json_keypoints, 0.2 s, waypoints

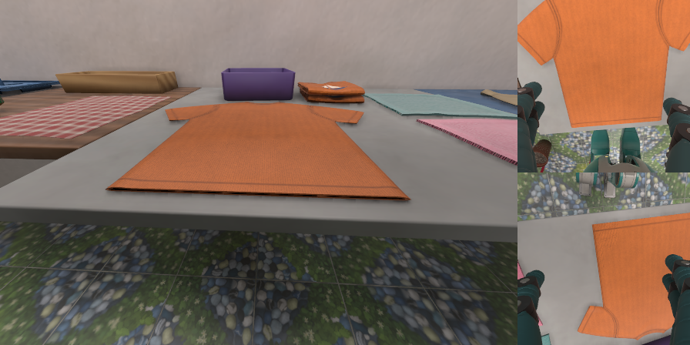R 379 -99 169, -8 16 -98, -9 98 17, 126, tips 0 -75 146, 12 74 147, -12 74 147. L 497 99 209, 0 0 -100, 0 -100 0, 126, tips 0 75 145, 12 -74 147, -12 -74 147. Base. Head 11 34. Camera 181 18 116, 81 16 -56, 20 -98 0
{"right": {"points": [388.3, -119.1, 287.5, 385.4, -171.2, 157.0, 372.5, -27.8, 181.9], "thumb": [0.0, -74.9, 145.6], "index": [11.5, 73.6, 146.7], "middle": [-11.5, 73.6, 146.7]}, "left": {"points": [497.6, 99.3, 329.4, 497.3, 26.1, 209.4, 497.1, 172.2, 209.3], "thumb": [0.0, 75.1, 145.4], "index": [11.5, -74.1, 146.5], "middle": [-11.5, -74.1, 146.5]}, "base": [0.0, 0.0, 0.000], "head": [0.200, 0.600]}

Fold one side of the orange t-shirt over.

{"right": {"points": [380.0, -97.0, 289.6, 381.8, -156.4, 162.3, 364.6, -12.3, 178.6]}, "left": {"points": [497.5, 99.3, 329.1, 497.2, 26.1, 209.2, 497.0, 172.2, 209.0]}, "base": [-0.1, 0.1, 0.000], "head": [0.198, 0.600]}
